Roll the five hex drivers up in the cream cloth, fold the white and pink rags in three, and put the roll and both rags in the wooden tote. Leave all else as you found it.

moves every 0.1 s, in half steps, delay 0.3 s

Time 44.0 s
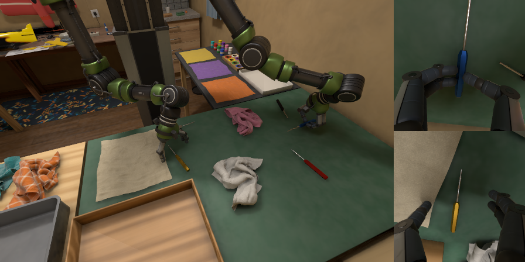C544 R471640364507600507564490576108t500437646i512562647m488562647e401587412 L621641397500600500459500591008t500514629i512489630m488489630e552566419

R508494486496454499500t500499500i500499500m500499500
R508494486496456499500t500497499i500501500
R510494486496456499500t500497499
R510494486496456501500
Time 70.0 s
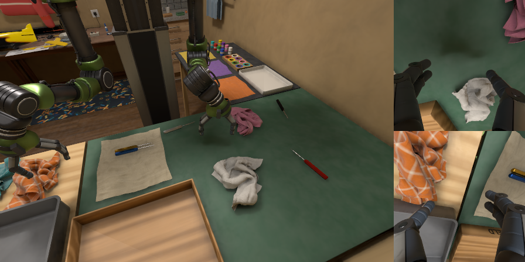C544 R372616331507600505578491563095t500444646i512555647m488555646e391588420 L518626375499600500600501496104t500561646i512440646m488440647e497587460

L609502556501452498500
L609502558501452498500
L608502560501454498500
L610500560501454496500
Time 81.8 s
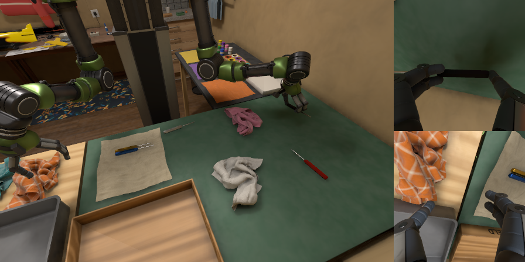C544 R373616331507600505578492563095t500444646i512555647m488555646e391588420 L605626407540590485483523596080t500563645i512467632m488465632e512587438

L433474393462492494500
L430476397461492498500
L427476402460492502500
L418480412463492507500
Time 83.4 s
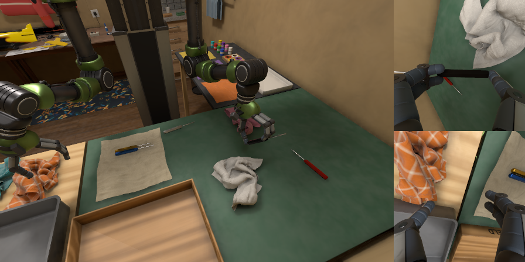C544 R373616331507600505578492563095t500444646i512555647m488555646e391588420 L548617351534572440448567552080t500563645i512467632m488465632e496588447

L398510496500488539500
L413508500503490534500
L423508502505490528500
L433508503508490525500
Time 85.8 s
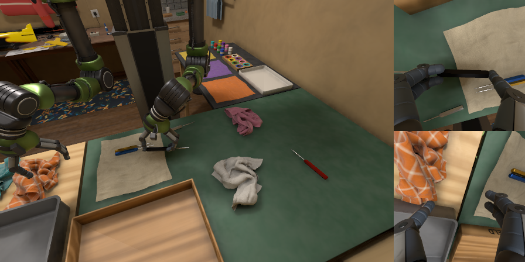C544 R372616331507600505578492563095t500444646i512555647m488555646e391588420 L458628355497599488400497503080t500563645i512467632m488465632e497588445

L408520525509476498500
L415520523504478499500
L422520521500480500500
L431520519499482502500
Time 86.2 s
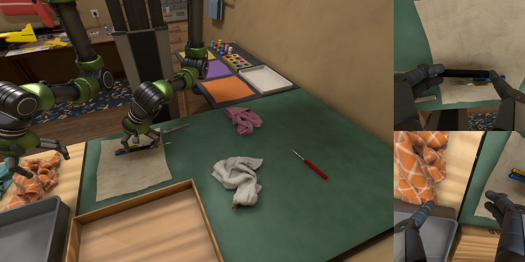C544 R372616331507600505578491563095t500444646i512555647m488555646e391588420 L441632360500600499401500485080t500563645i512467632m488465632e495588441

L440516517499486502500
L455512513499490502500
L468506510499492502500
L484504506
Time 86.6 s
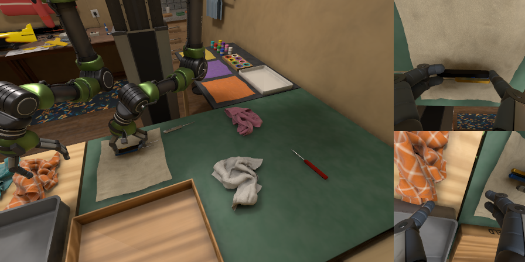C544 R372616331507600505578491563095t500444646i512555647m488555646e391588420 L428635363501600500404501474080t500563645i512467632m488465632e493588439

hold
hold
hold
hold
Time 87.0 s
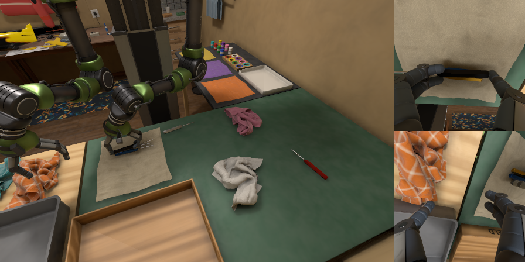C544 R372616331507600505578491563095t500444646i512555647m488555646e391588420 L423637364500600500405500469080t500563645i512467632m488465632e492588438

hold
hold
L503498503
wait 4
L499504502
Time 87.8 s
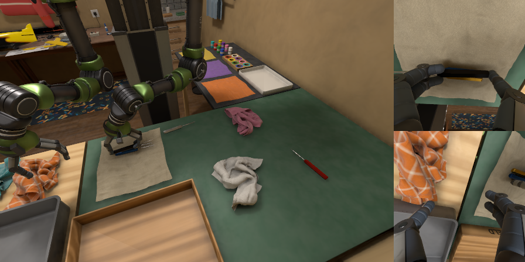C544 R372616331507600505578491563095t500444646i512555647m488555646e391588420 L423637364500600500405500469080t500563645i512467632m488465632e492588438

L498510501
L493518502
L491522502
L491524502
L493522502
L497518503500502500500
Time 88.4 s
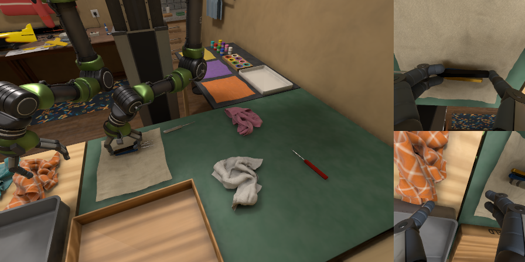C544 R372616331507600505578491563095t500444646i512555647m488555646e391588420 L423638364500600500405500469080t500563645i512467632m488465632e492588438

L499514502
L499510502
hold
L501504502
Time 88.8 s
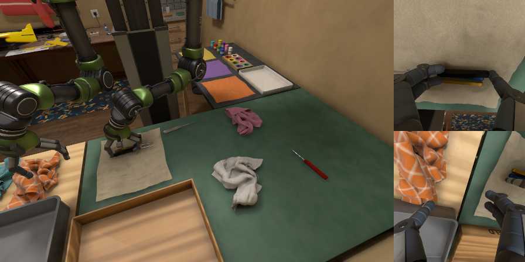C544 R372616331507600505578491563095t500444646i512555647m488555646e391588420 L421642365500600500405500470080t500563645i512467632m488465632e491588438

hold
hold
hold
Li500505499m500507499
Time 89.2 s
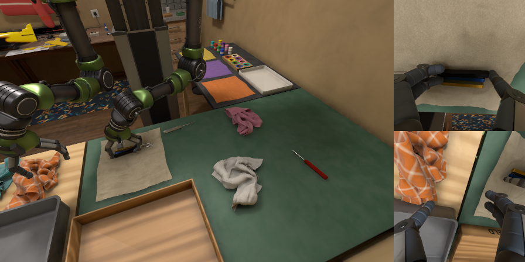C544 R372616331507600505578491563095t500444646i512555647m488555646e391588420 L421644365500600500405500470080t500563645i512467632m488465632e491588438

Lt500491502i500498505m500501505
Lt500496501i500483513m500486512
Lt500501500i500477513m500477512
Li500475509m500481508
Li500485503m500488503
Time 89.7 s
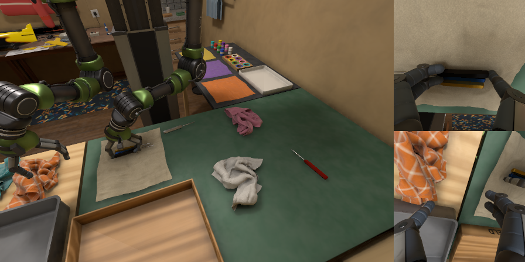C544 R372616331507600505578491563095t500444646i512555647m488555646e391588420 L421644365500600500405500470080t500562645i512466633m488464634e491588438

Lm500488502
Li500499500m500491501
Lm500493501
Lm500498500
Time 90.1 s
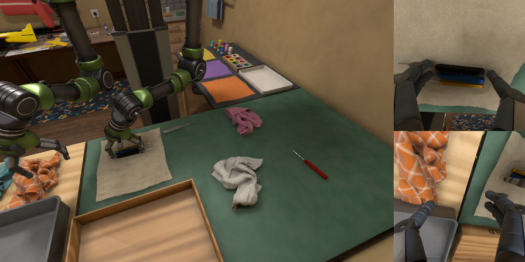C544 R372616331507600505578491563095t500444646i512555647m488555646e391588420 L421643365500600500405500470105t500562646i512439647m488442646e491588437

Lm500501500
L501498502m500503500
L499494502m500504500
L500492500m500505500
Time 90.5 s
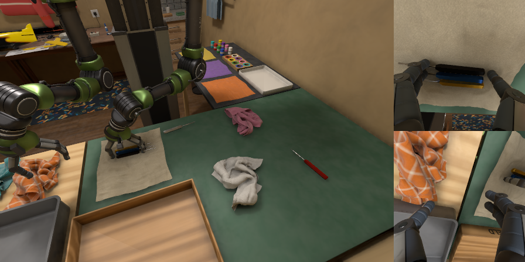C544 R372616331507600505578491563095t500444646i512555647m488555646e391588420 L421644365500600500405500470111t500563645i512438647m488431647e491588438

L500490500m500504500
L502488501m500504500
L501486502m500502500
L501484502
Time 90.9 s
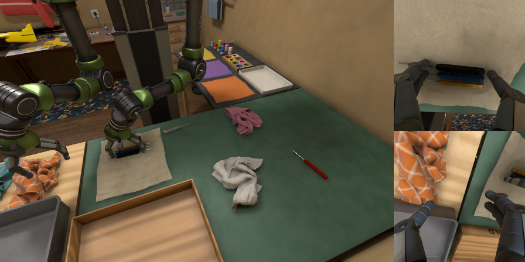C544 R372616331507600505578491563095t500444646i512555647m488555646e391588420 L421643365500600500405500470109t500563645i512438647m488435647e491588438

L501480502
L501474502
L501470502
L499470502
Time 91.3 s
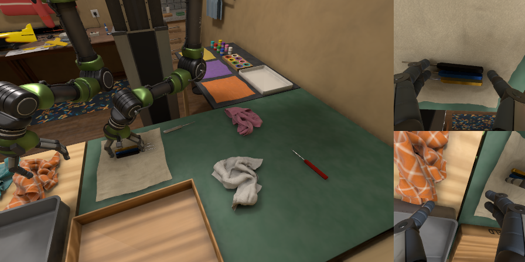C544 R372616331507600505578491563095t500444646i512555647m488555646e391588420 L421641364500600500405500470107t500563645i512438647m488438647e491588438

L499476502
L499484502
hold
hold
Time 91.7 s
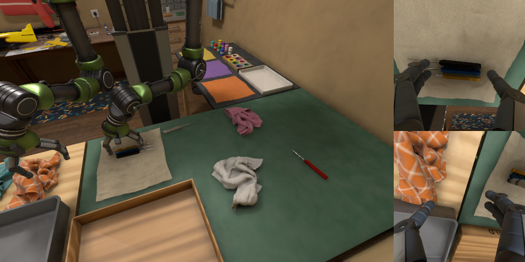C544 R372616331507600505578491563095t500444646i512555647m488555646e391588420 L421637364500600500405500470107t500563645i512438647m488438647e491588437

hold
hold
Lt500501500i500499500m500499500
Lt500504500i500496500m500496500
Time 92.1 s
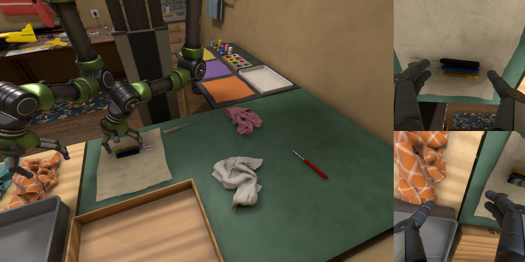C544 R372616331507600505578491563095t500444646i512555647m488555646e391588420 L421635364500600500405500470107t500563645i512438647m488438647e491588437

Lt500508501i500492501m500492501
Lt500509500i500490500m500490500
Lt500508500i500492500m500492500
hold
Li500499500
Lt500501500
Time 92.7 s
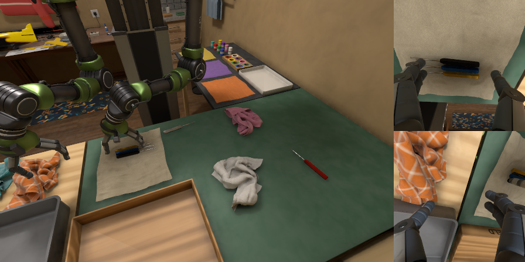C544 R372616331507600505578491563095t500444646i512555647m488555646e391588420 L421635364500600500405500470126t500571646i512428647m488429647e491588437

hold
L510498509t500492500i500508500m500508500
L524498519500498500500t500488500i500512500m500512500
L546498537500496500500t500489500i500511500m500511500
L569496553500494500500t500499500i500501500m500501500
L586494566500494500500t500495501i500504501m500504501
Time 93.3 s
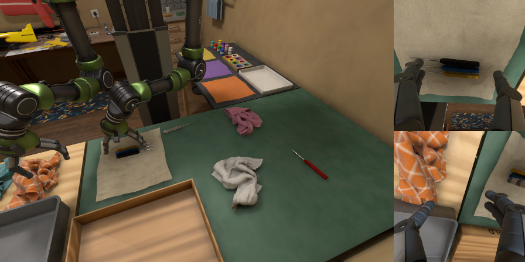C544 R372616331507600505578491563095t500444646i512555647m488555646e391588420 L421635365500600500405500470126t500574646i512428647m488428647e491588437

L593494572500494500500t500499500i500500499m500500499
L593496572500494500500t500495500i500504500m500504500
L587498571500494500500t500493501i500505501m500505501
L582500565501492498500t500500499i500500499m500501500
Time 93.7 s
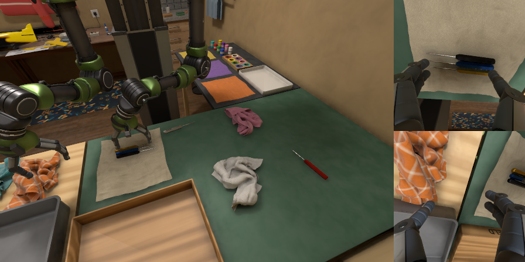C544 R372616331507600505578491563095t500444646i512555647m488555646e391588420 L431635372500600500405500468111t500565646i512437647m488437647e498588446

L575504561501492498500t500499500i500501500m500502500
L570506556501492498500t500503499i500498499m500498499
L566508555498492499500
L564508554500492500500
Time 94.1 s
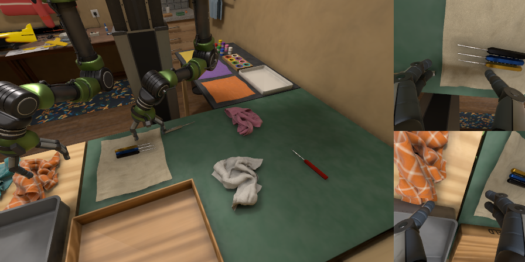C544 R372616331507600505578491563095t500444646i512555647m488555646e391588420 L445634383499600500407500464100t500558647i512442648m488442648e508586462

L564510554500492500500
L558508548
L549508542501494498500
L534504530
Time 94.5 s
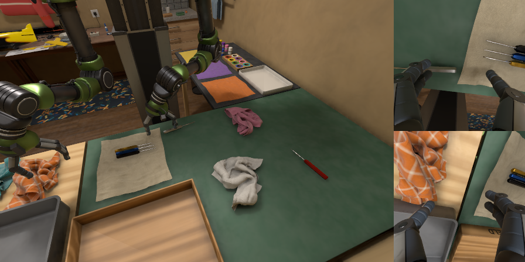C544 R372616331507600505578491563095t500444646i512555647m488555646e391588420 L457635392500600500408500460104t500561646i512440647m488440647e513582475

hold
L509500506
hold
hold
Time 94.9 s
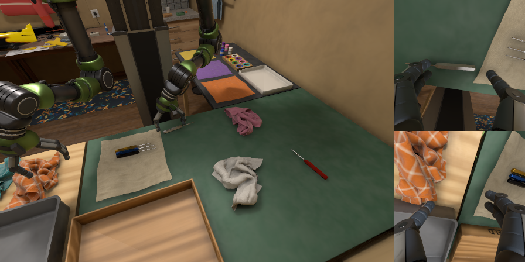C544 R372616331507600505578492563095t500444646i512555647m488555646e391588420 L465637399500600500410500457104t500561646i512440647m488440647e514577486

hold
L499504504
L500508506
L500514508500498500500
L501518511
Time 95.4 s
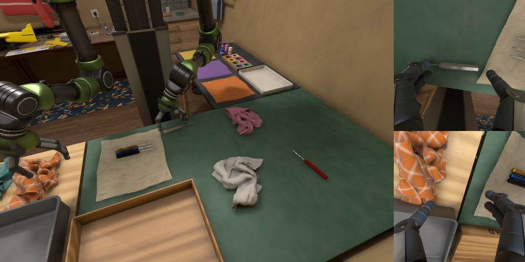C544 R372616331507600505578492563095t500444646i512555647m488555646e391588420 L466637400500600500410500456104t500561646i512440647m488440647e514577487

L501518511
L501516511
hold
hold
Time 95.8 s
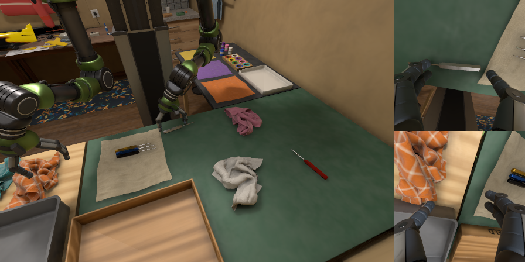C544 R372616331507600505578492563095t500444646i512555647m488555646e391588420 L466639401500600501410501456104t500561646i512440647m488440647e515577487

hold
hold
hold
hold
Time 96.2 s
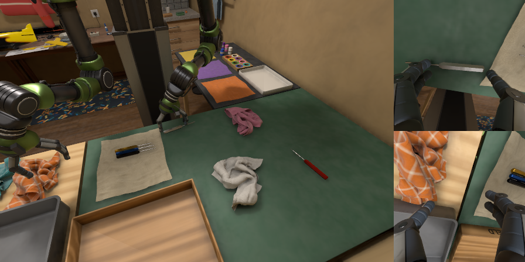C544 R372616331507600505578492563095t500444646i512555647m488555646e391588420 L466641402500600501410500456104t500561646i512440647m488440647e516576488

L498500499
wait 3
L499502502
L499504502
L499508502
L500510500
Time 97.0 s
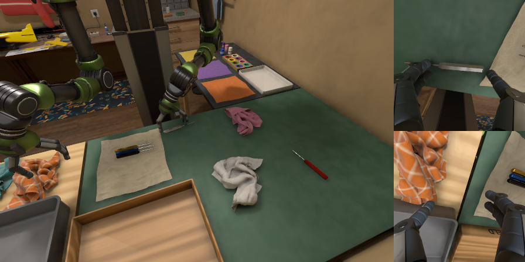C544 R372616331507600505578492563095t500444646i512555647m488555646e391588420 L466641402500600501410500456104t500561646i512440647m488440647e516576488

L500512500
L500514500
L499514502
L499514502
